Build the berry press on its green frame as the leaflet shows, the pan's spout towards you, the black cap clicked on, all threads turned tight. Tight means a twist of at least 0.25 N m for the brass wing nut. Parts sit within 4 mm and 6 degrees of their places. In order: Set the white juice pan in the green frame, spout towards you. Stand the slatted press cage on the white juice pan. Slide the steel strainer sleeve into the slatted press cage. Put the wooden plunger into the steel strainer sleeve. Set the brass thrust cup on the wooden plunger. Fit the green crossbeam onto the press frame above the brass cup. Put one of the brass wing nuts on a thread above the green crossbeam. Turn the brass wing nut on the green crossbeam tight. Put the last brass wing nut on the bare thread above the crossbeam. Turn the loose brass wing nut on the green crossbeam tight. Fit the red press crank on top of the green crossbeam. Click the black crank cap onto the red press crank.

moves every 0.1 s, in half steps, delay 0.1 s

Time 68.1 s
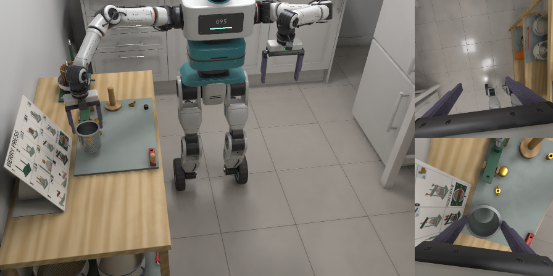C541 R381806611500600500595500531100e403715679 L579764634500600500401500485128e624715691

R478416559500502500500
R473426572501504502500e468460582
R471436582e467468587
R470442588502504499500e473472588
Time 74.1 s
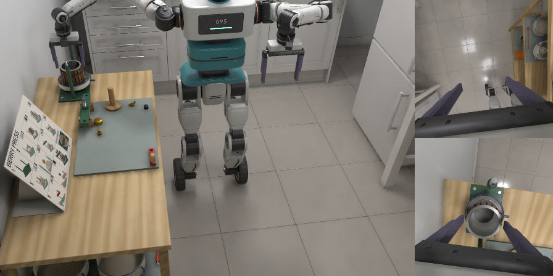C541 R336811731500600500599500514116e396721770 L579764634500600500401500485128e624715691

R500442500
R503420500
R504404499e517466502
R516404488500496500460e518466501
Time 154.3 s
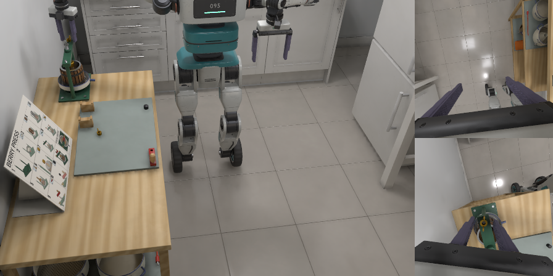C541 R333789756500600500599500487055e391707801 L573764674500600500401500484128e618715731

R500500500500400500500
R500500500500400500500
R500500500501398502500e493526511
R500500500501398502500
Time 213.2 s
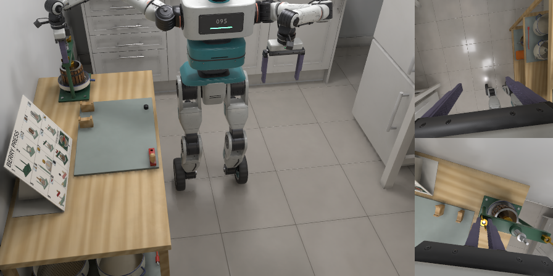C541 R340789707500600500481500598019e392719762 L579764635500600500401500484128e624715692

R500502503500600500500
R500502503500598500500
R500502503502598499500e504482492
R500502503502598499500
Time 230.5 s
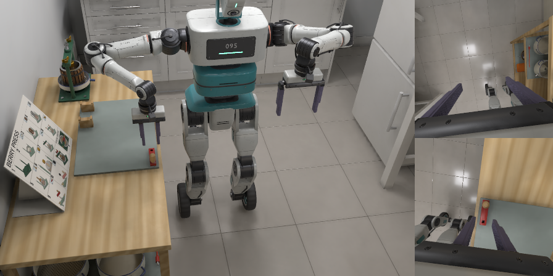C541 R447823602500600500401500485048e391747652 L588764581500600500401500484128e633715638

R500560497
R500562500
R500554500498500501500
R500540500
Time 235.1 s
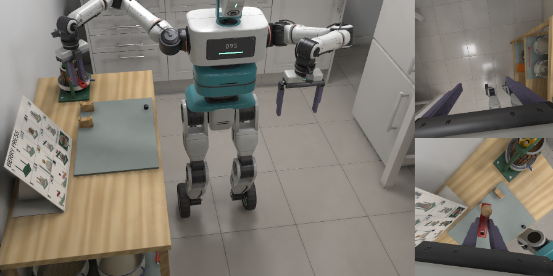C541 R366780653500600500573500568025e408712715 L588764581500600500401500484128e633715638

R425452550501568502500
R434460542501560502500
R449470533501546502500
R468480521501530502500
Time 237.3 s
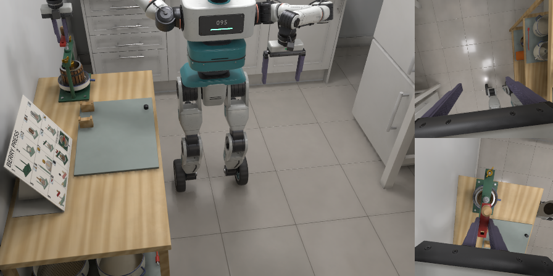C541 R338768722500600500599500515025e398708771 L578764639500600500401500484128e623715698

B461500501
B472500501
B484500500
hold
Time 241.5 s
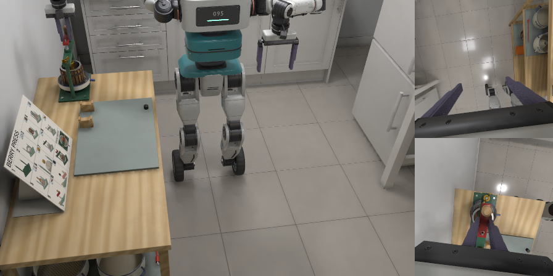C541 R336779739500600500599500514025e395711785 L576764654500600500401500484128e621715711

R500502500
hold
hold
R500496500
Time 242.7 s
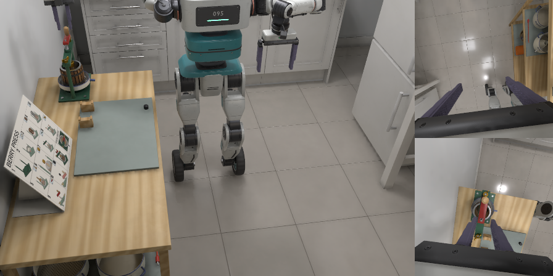C541 R339761734500600500598500520040e396705782 L576764654500600500401500484128e621715711

R562548430499468498500
R564556433499470498500e490518500
R568558438499472498500e486520496
R568562441499472498500e484518493
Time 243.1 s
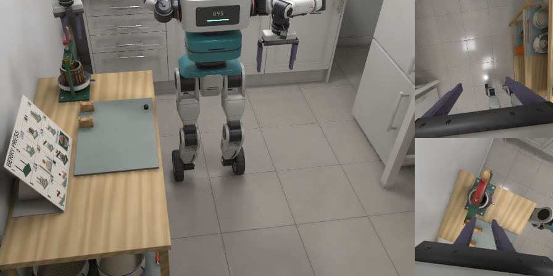C541 R352770720500600501591500542046e395706781 L576764654500600500401500484128e621715711

R569564445499470498500e484516490
R571566448500470500500e483516485
R575566453500472500500
R575566456499472498500
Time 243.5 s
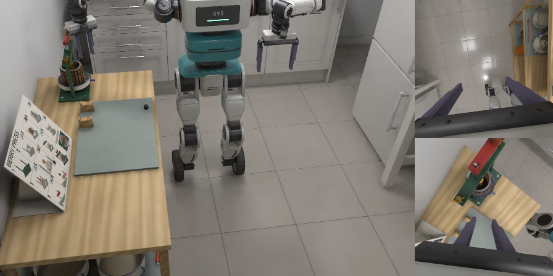C541 R367784708500600501579500561046e391710778 L576764654500600500401500484128e621715711

R576566460499472498500
R578566463499474498500
R582564465499474498500
R583562469500472500500e474526454
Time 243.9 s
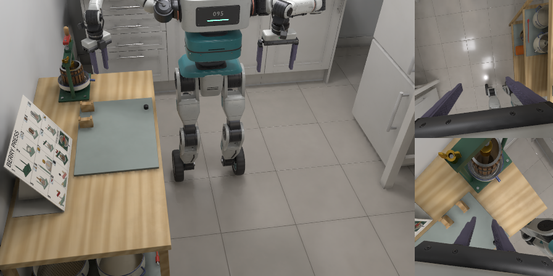C541 R384798699500600501565500576046e387713771 L576764654500600500401500484128e621715711

R586562473500472500500
R587562474499474498500
R588562478499474498500
R589560483500474500500
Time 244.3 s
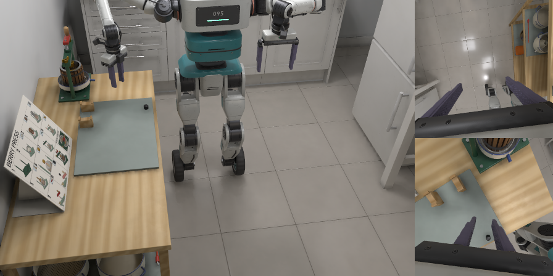C541 R403812692500600501548499588046e381718759 L576764654500600500401500484128e621715711

R589560483500476500500
R586556483499476498500
R577550484499478498500
R561540487499482498500
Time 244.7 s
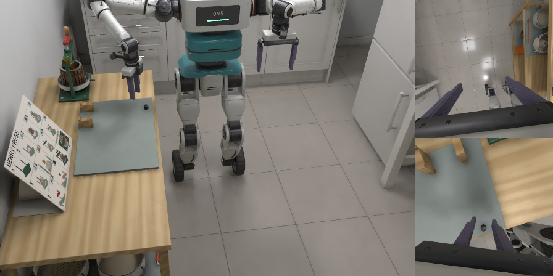C541 R422826689500600501530499595046e377731742 L576764654500600500401500484128e621715711

R541528493500488500500
R522516495500494500500
R509506498
hold
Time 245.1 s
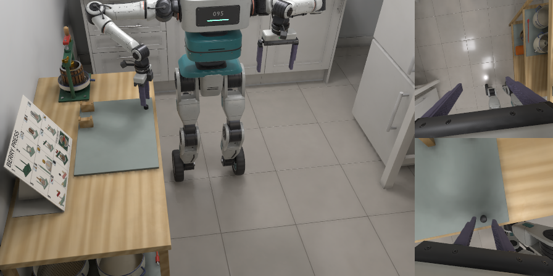C541 R432832687500600501520499598046e378741732 L576764654500600500401500484128e621715711

hold
R500508500
R500518500
R500528500498500501500
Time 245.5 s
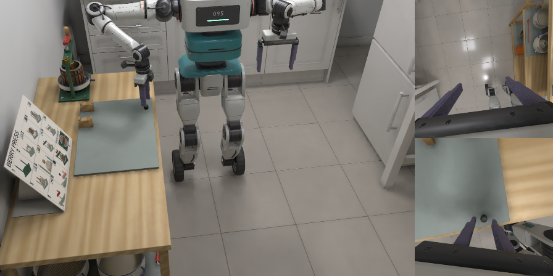C541 R432833687500600500520500598046e378741732 L576764654500600500401500484128e621715711

R498532501
R500528500
R500520500
hold
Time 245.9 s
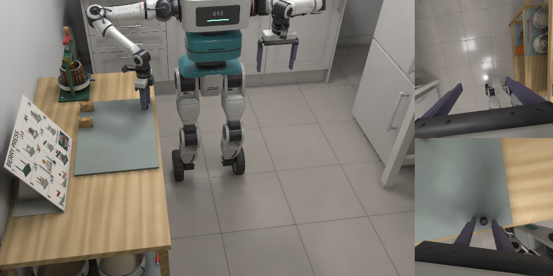C541 R432839687500600500520500598046e378744730 L576764654500600500401500484128e621715711

R500502500
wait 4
R499500498
hold
hold
hold
R500500500500500500462
hold
hold
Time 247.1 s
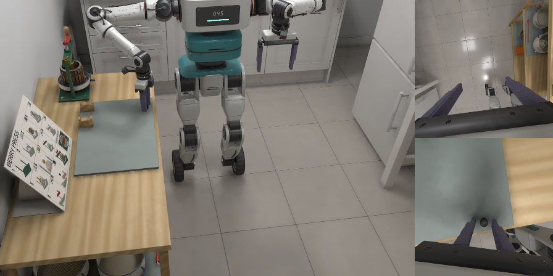C541 R432840687500600500520500598046e378744730 L576764654500600500401500484128e621715711

hold
hold
hold
R500494500
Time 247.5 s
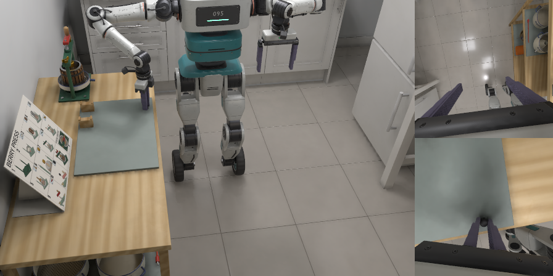C541 R432840687500600500520500598022e378744730 L576764654500600500401500484128e621715711

R500482500
R493464503500502500500
R480444511500508500500
R461430518500520500500
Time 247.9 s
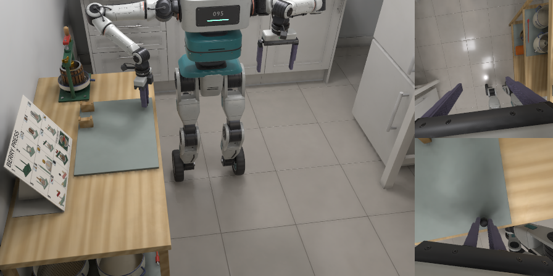C541 R431835687500600500522501598022e378742732 L576764654500600500401500484128e621715711

R441426529502532499500e502420583
R428430535502540499500
R420434538500544500500
R416436539500544500500
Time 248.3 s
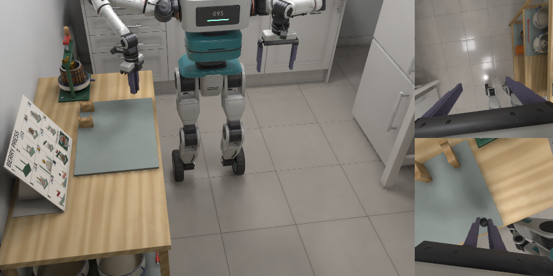C541 R418819693500600500545500589022e378725749 L576764654500600500401500484128e621715711

R418438538500544500500
R417438541503542500500e539462584
R416438539503542500500e537474575
R416438539501544502500e537478562
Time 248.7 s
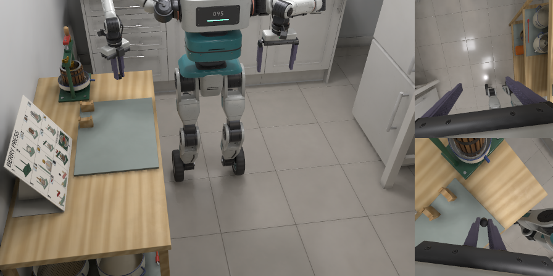C541 R399805702500600500572500569022e387712770 L576764654500600500401500484128e621715711

R416438539501544502500
R418438538500542500500
R418436538500542500500
R416436539501542502500
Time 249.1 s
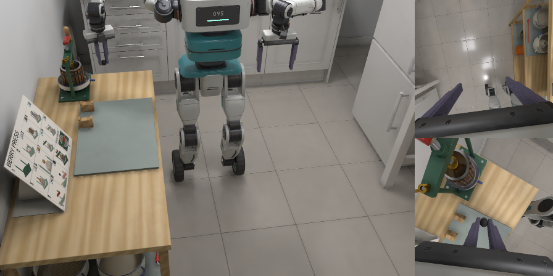C541 R381791710501600499591500542022e395708782 L576764654500600500401500484128e621715711

R416438539501540502500e510502515
R418438538501540502500e498516514
R417440541501544502500e498502501
R416442542501548502500e501486489
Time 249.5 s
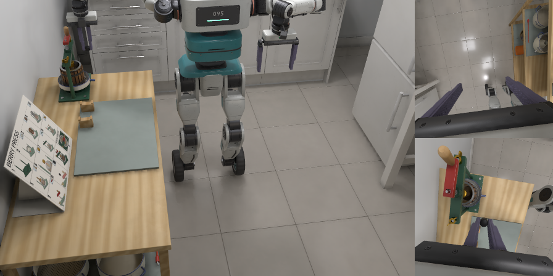C541 R363777719500600499599500512022e397708786 L576764654500600500401500484128e621715711

R413448542501548502500e498484481
R413464539501544502500
R419490537501542502500
R438506529501534502500
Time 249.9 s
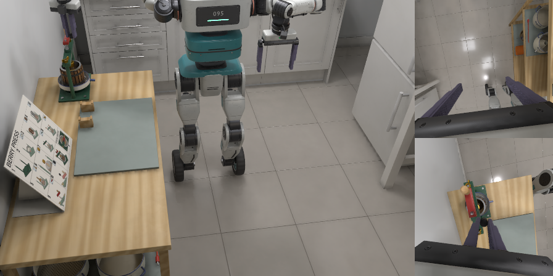C541 R344767728501600499597499477022e397705783 L576764654500600500401500484128e621715711

R461512518501520502500
R481510508501510502500
R493506503
hold
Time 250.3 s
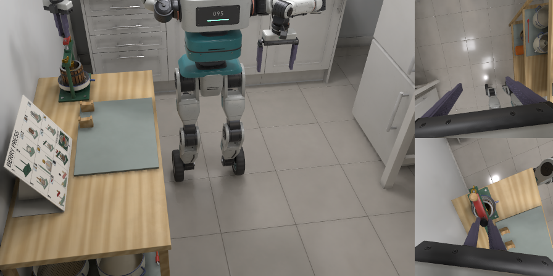C541 R337769731500600500593500463022e394706780 L576764654500600500401500484128e621715711

hold
hold
hold
R502508499
R502516499
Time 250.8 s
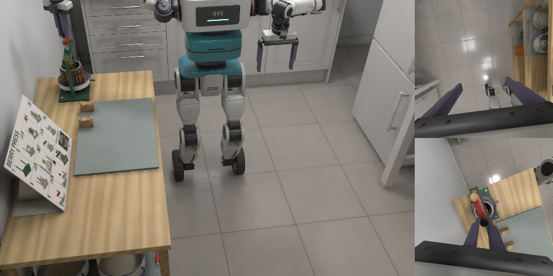C541 R337770731500600500593500463022e394706780 L576764654500600500401500484128e621715711

R499520498
R499522498
R500520500
R500518500
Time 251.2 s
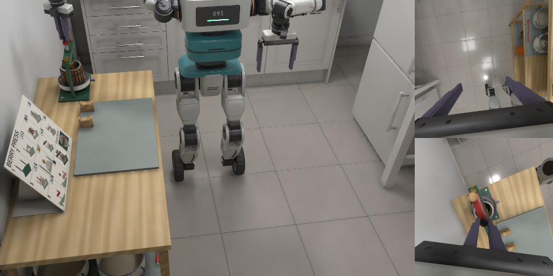C541 R337774731500600500593500463022e394707780 L576764654500600500401500484128e621715711

R500516500
R500520500
R500526500
R500530500
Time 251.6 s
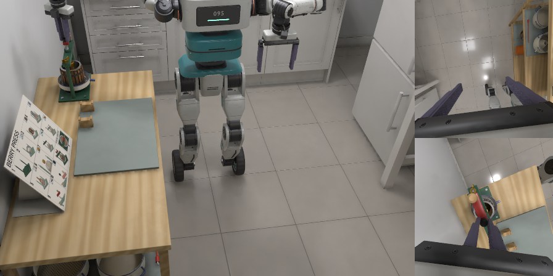C541 R337775731499600499593501463022e394707781 L577764654500600500401500484128e621715711

Re495514504
hold
hold
R502520499
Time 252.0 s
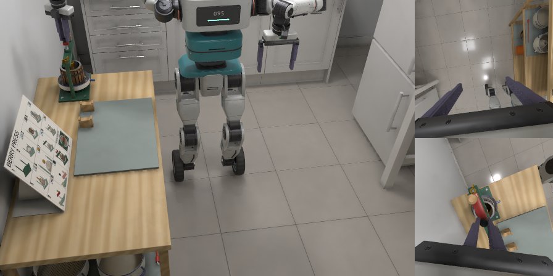C541 R337776731499600499593501463022e394708781 L577764654500600500401500484128e621715711

R502512499
R502504499
R502498499
R502496499
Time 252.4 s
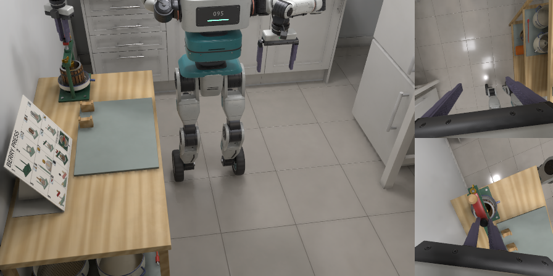C541 R337776731499600500593500463022e394708781 L576764654500600500401500484128e621715711

hold
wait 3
R500500500500500500500
hold
hold
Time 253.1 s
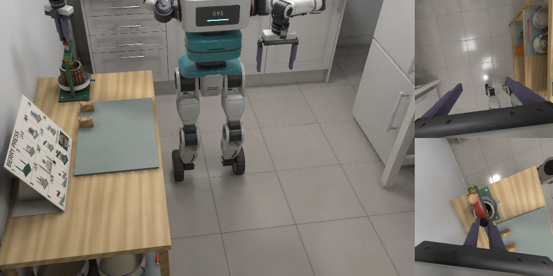C541 R337776731500600500593500463022e394708781 L576764654500600500401500484128e621715711

hold
R502500499500500500515
hold
hold
hold
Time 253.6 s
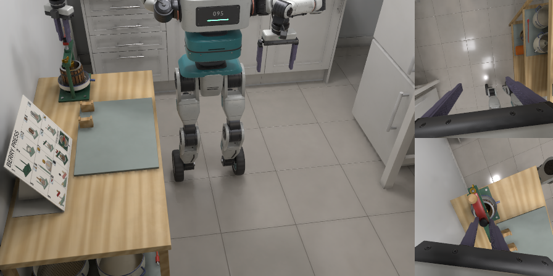C541 R337776731500600500593500463037e394708781 L576764654500600500401500484128e621715711

R500496500
R500486500
R500470500
R498450501
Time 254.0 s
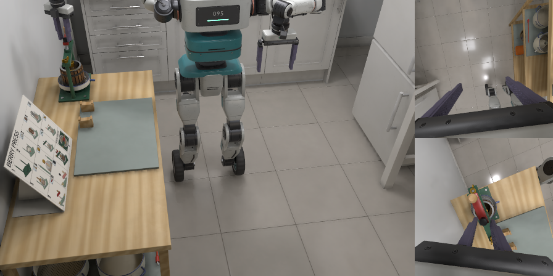C541 R337773731500600500593500463037e394707780 L576764654500600500401500484128e621715711

R506432501
R521422504
R544426511500500500540
R572446514500500500540e532498546
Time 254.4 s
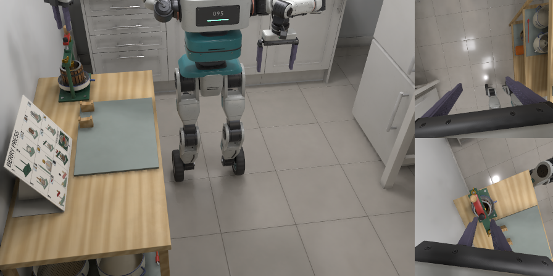C541 R340758732499600500593501463037e396702779 L576764654500600500401500484128e621715711

R585468517499500498540e514542563
R578480517499500498540e499564557
R561486515502500499540e494556538
R540490509502500499522e493538521
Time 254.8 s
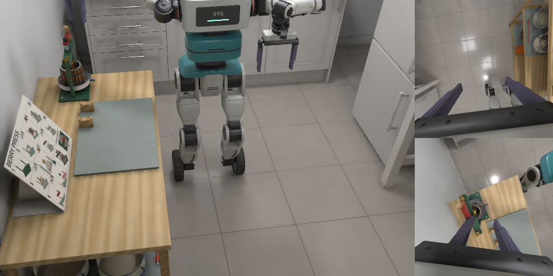C541 R357751735499600500593501463069e401707791 L576764654500600500401500484128e621715711

R524496504e495520509
R511500501
hold
hold
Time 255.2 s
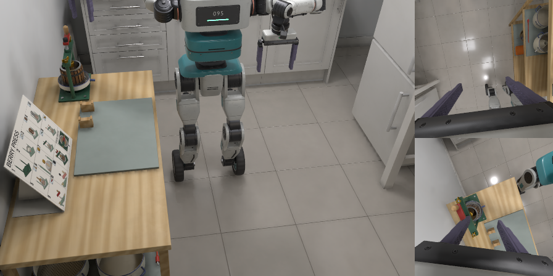C541 R361750736499600500593501463080e400713794 L576764654500600500401500484128e621715711

hold
hold
hold
hold
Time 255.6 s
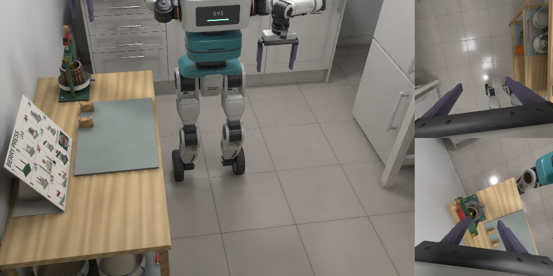C541 R361750736500600500593501463080e400713793 L576764654500600500401500484128e621715711

hold
hold
hold
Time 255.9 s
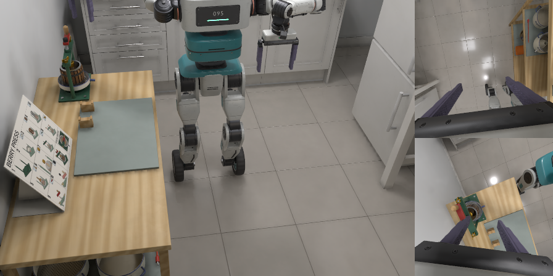C541 R361750736500600500593500463080e400713793 L576764654500600500401500484128e621715711

hold
hold
hold
hold
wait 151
done
